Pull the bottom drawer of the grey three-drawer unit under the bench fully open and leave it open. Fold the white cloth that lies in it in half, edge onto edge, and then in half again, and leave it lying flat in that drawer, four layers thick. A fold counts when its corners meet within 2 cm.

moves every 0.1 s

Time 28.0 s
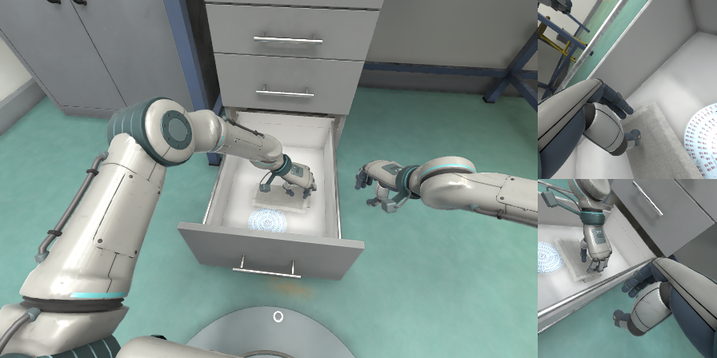C553 R562631333497600508467492594033t515524622i521572623m504571623r488572620l472574608e615545243 L524668359503599517401501512027t515473621i521432623m504430623r487431619l472429608e461563310

L489508481516502498500i500499500
L489509482516502497500i500499500
L490510484514502498500t500501500
L494510490509501499500
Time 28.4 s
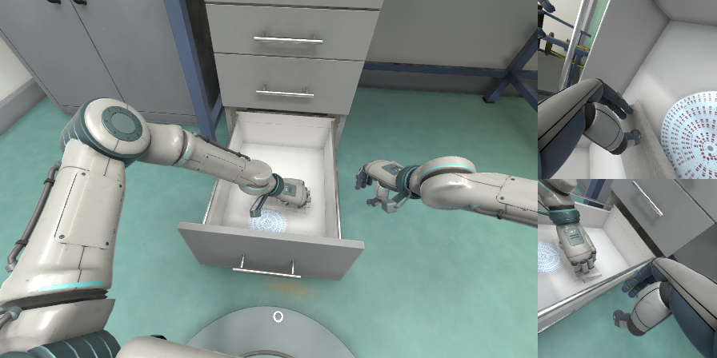C553 R562631333497600508467491594033t515524622i521572623m504571623r488572620l472574608e615545243 L520671352506592538401501514028t515474622i521431623m504431623r487431619l472429608e443565310

L497512495504501499500
L499512498
L500509500500500500500
L500505500
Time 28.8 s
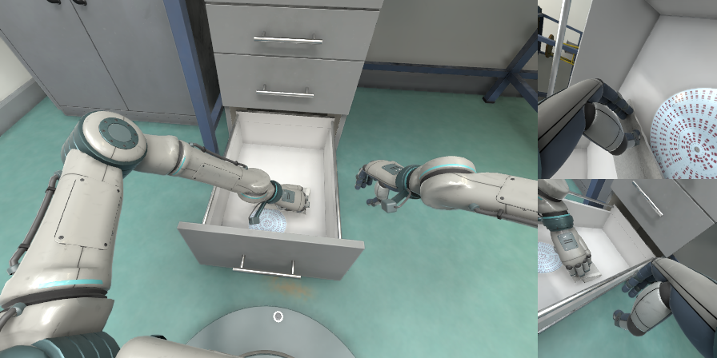C553 R562631333497600508467492594033t515524622i521572623m504571623r488572620l472574608e615545243 L520676352507592540401501515029t515474622i521431623m504431623r487431619l472429608e440570311

hold
hold
L500501500t500495500i500503500m500505500r500505500l500505500
L500502500
Lt500495500m500505500r500505500
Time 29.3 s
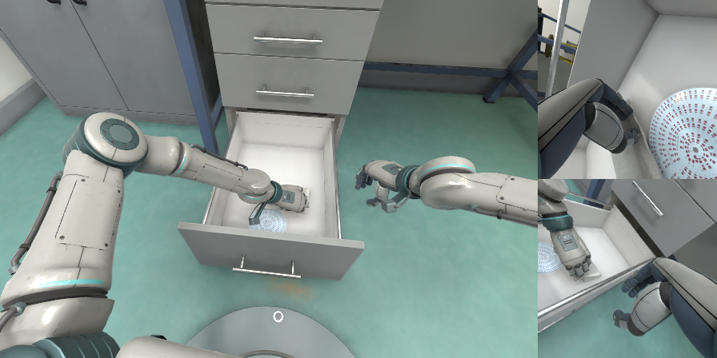C553 R562631333497600508467492594033t515524622i521572623m504571623r488572620l472574608e615545243 L520676352507591540401501515022t514471622i521433623m504435623r487435619l472433608e440571311

Lt501495500i500503500m500505500r500505500l500505500
Lt501495500i500503500m500505500r500505500l500505500
Lt501495500i500503500m500505500r500505500l500506500
Lt500495500i500504500m500506500r500505500l500506500
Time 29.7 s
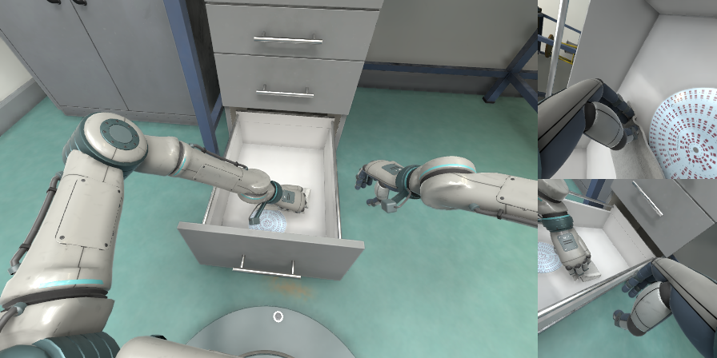C553 R562631333497600508467492594033t515524622i521572623m504571623r488572620l472574608e615545243 L520676352507591540401501515013t515466622i521436623m504440623r487441619l472439608e440571311

Lt500495500i500504500m500506500r500505500l500506499
Lt500495500i500504500m500506500r500505500l500506499
Lt501495500i500503500m500506500r500505500
Lt501494499i500504499m500506499r500505500l500501500
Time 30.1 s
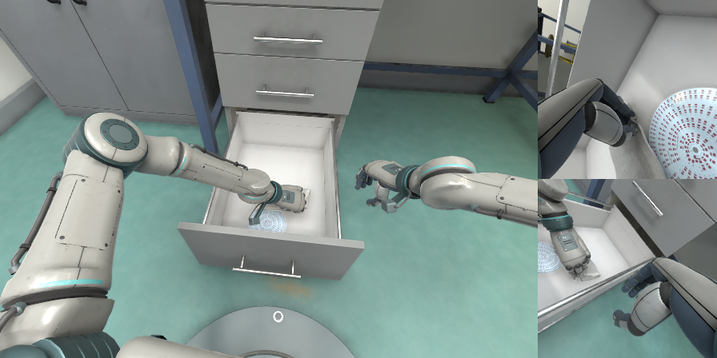C553 R562631333497600508467492594033t515524622i521572623m504571623r488572620l472574608e615545243 L520676352507591540401501515004t514462623i521440622m504446624r487447619l472445607e440571311

Lt501494499i500505499m500507499r500505500
Lt501493499r500504500
Lt501498499i500502500m500504499l500501500
Li500504499m501503498l500499500
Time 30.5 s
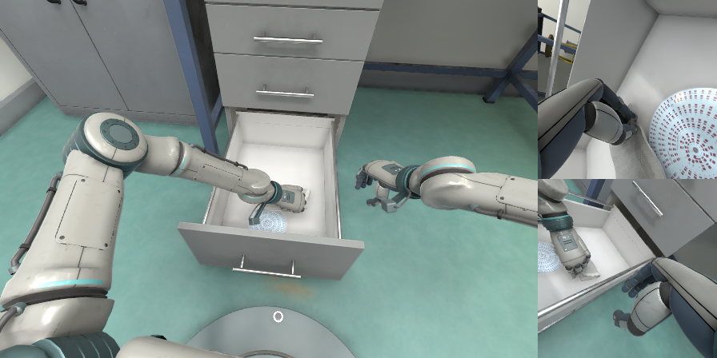C553 R562631333497600508467491594033t515524622i521572623m504571623r488572620l472574608e615545243 L520676352507591540401501515001t514461623i521443622m503448625r487452620l472445607e440571311

Ll500497500
L500500500t501497499i500504499
L500497501498500501500i500504499l500497501
L500493503496500501500l500496501
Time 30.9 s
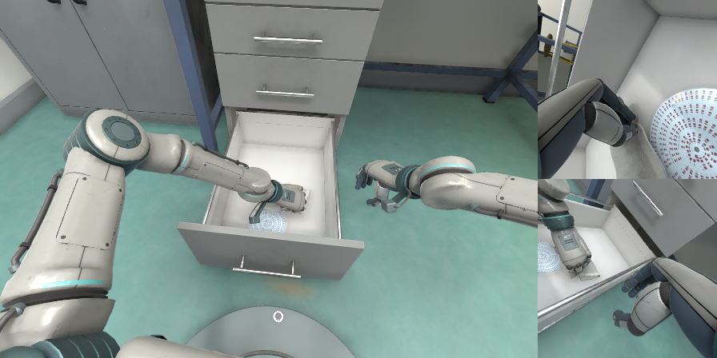C553 R562631333497600508467492594033t515524622i521572623m504571623r488572620l472574608e615545243 L520675352506592538401500515001t514463623i521446621m504448624r487452620l472441608e441570311

L500488506494499502500i500504499
L501484508491499503500i500504499
L501483512488499503500
L501485515486499502500i500504499
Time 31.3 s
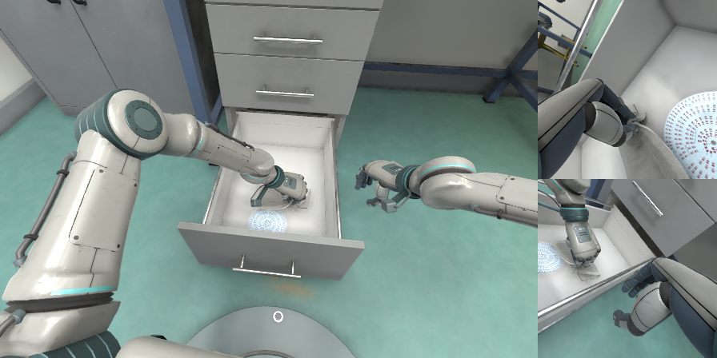C553 R562631333497600508467492594033t515524622i521572623m504571623r488572620l472574608e615545243 L520669355503597524401499514000t515463623i521447621m504448624r487452620l472439608e451560310

L502487517486500502500t501492497i500502499l500503500
L503489517486500502500t501487496i499504499m500504498
L502492514489500501500t502484494i499506498m500506498l501503500
L501495508492500501500l501502500e512509500
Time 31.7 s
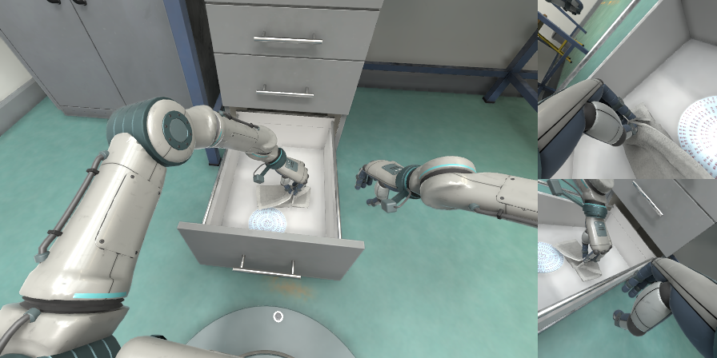C553 R562631333497600508467492594033t515524622i521572623m504571623r488572620l472574608e615545243 L520665361501600506401500514000t514462623i521447621m504449624r487452620l472442608e461562310

L501497504
L501499501499500500500t502484494i500507498m501505497
hold
hold
hold
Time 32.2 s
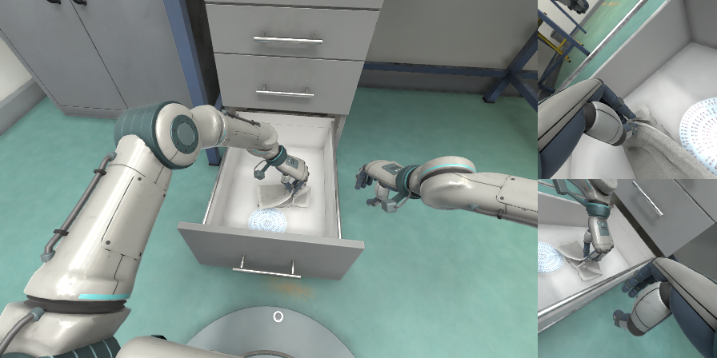C553 R562631333497600508467492594033t515524622i521572623m504571623r488572620l472574608e615545243 L520664362500600503401500514000t515461623i522447621m504448624r487452619l473443608e463564310

L500500501
L499497504501499500500
L499493508502499499500
L498486514504498499500
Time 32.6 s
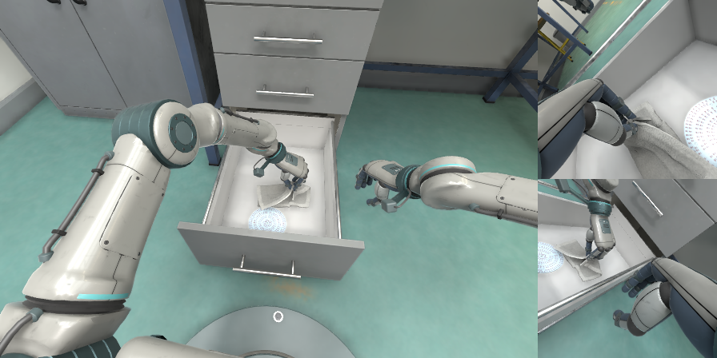C553 R562631333497600508467492594033t515524622i521572623m504571623r488572620l472574608e615545243 L520662364501600506401500513000t515461623i522447621m504448624r487452619l473443608e462563310

L497483519505496499500
L498484523507495499500
L499488526507495499500
L501496527508495498500
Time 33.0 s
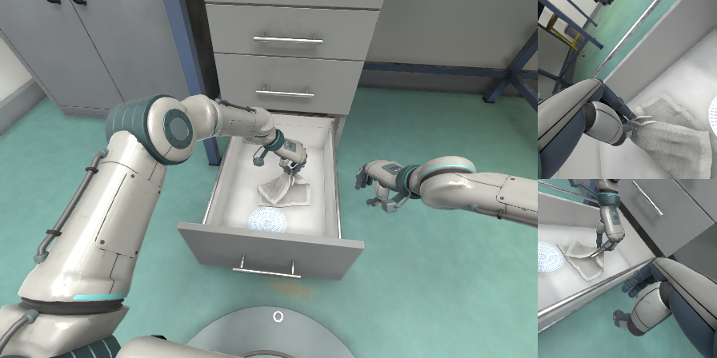C553 R562631333497600508467492594033t515524622i521572623m504571623r488572620l472574608e615545243 L519655375502599516400501505000t515461623i522447621m504448624r487452619l473443608e462561309

L503504528508495498500
L504509527508495498500
L504512526508495498500
L504514523507495498500
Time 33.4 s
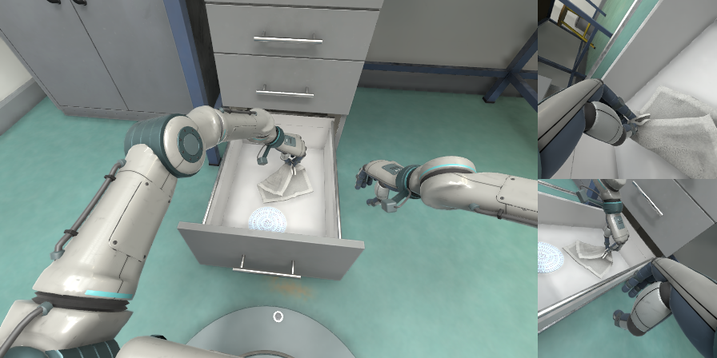C553 R562631333497600508467492594033t515524622i521572623m504571623r488572620l472574608e615545243 L520659386503597526400503499000t515461623i522447621m504448624r487452619l473443608e463570311

L505515519507495498500
L504517516507496498500
L503518513505496498500
L503515511504497498500m500507497
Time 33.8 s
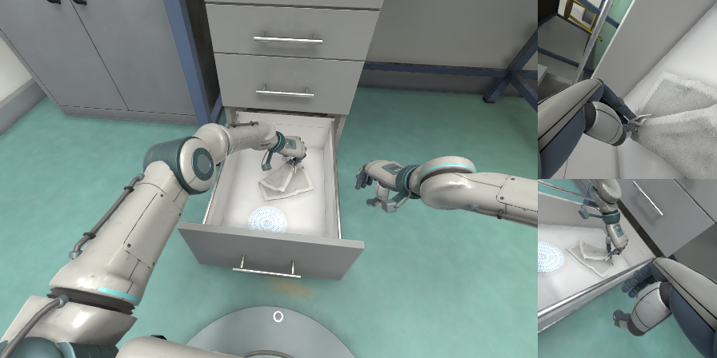C553 R562631333497600508467492594033t515524622i521572623m504571623r488572620l472574608e615545243 L522667394504594535401507492000t514461623i522447621m504448624r487452619l473443608e465581310

L503510508503498499500
L501505504502499499500
L500502501
hold
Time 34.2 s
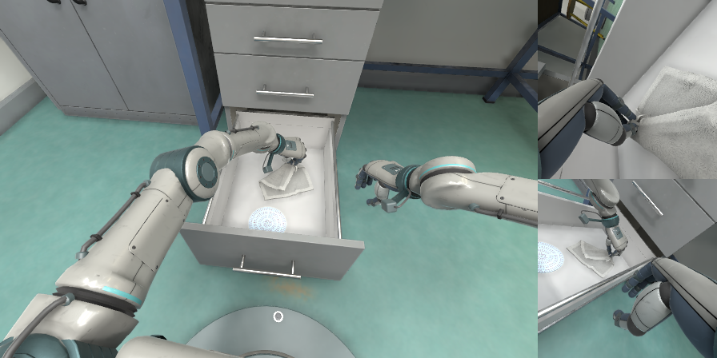C553 R562631333497600508467492594033t515524622i521572623m504571623r488572620l472574608e615545243 L523669396504593537401508491000t514461623i522447621m503448624r487452619l473443608e466586310

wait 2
Lt502491496i499502499m501501498r500496501l500498500
Lt501503498i499492501m500489500r500489501l499492501
Lt501511499i500485502m500487500r500482500l499488500
Lt501513500i500485502m500485499l500492500
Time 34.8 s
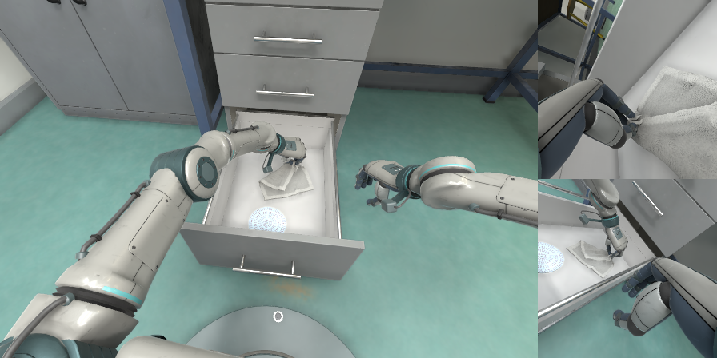C553 R562631333497600508467492594033t515524622i521572623m504571623r488572620l472574608e615545243 L523669396504593537401508491009t515464621i521440622m504440624r487442620l472436608e466586310

Lr501492499l502496500
Li500497500m500496499r500495499l501496500
Lt500501500m500499500r500497500l500497500
hold
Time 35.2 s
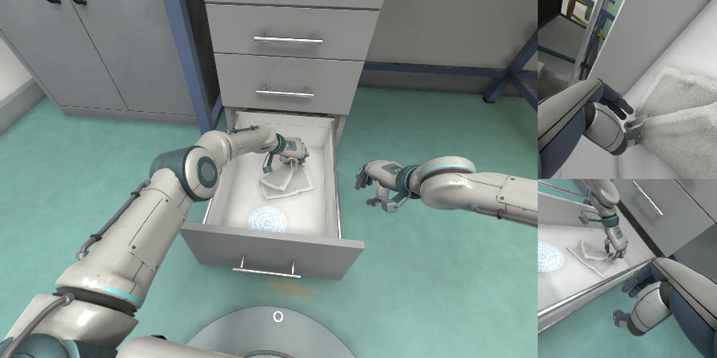C553 R562631333497600508467492594033t515524622i521572623m504571623r488572620l472574608e615545243 L523669396504593537401508491028t515474622i521431623m504431623r487432619l473429608e466586310

hold
L500499500
L499495499499498500500
L498490498498495499500
L496481495495491498500
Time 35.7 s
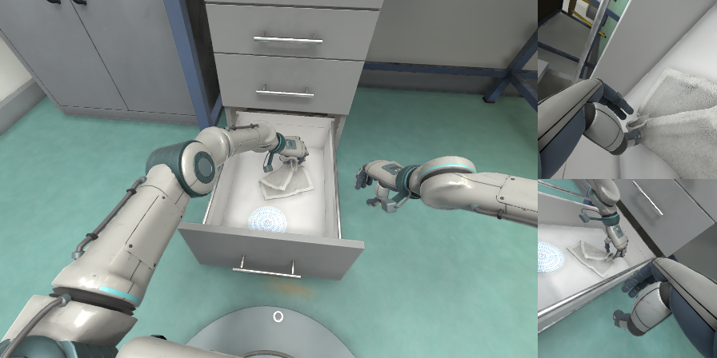C553 R562631333497600508467492594033t515524622i521572623m504571623r488572620l472574608e615545243 L522667396504593536401508489028t515473622i521431623m504431623r487431620l472429608e465582310

L494475492493488497500
L491480492494485497500
L491490490495484497500
L490497489495483498500
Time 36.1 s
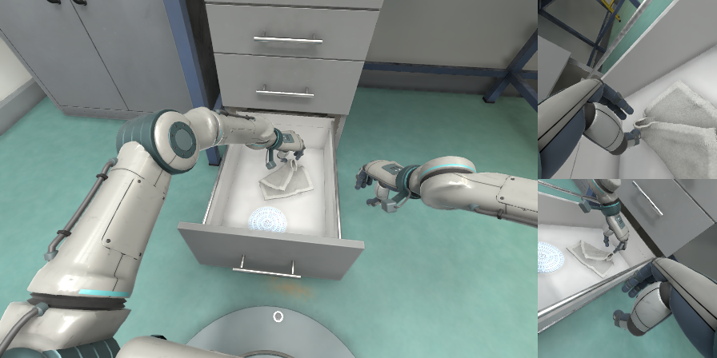C553 R562631333497600508467492594033t515524622i521572623m504571623r488572620l472574608e615545243 L519659391502596528407512466028t515473622i521431623m504431623r487431620l472429608e460567311

L490500489496483498500
L490503489497483498500
L490504489497483498500
L490503489496483498500
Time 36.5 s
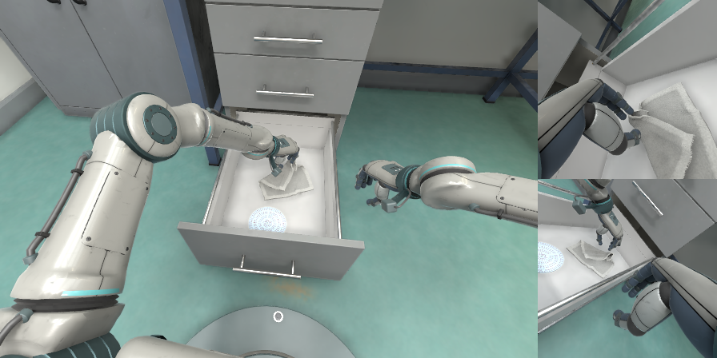C553 R562631333497600508467492594033t515524622i521572623m504571623r488572620l472574608e615545243 L515659386499597523419513442028t515473622i521431623m504431623r487431620l472429608e455561310

L490503489496483498500
L490503489496483499500e489496499
L491504489497483499500e488499500
L490504489497483498500
